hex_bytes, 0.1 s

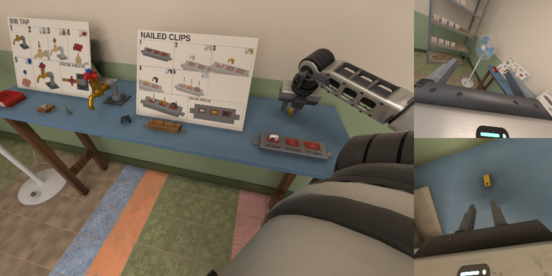R 296 371 525, 11 91 39, 96 0 -27, 34. L -566 7 -184, -71 7 71, 68 -23 70, 110. Head -40 44. Camera 431, 0 70 71, 100 0 0

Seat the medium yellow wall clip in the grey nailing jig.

8A383D8547E67F2802B18800800800800800800000800800
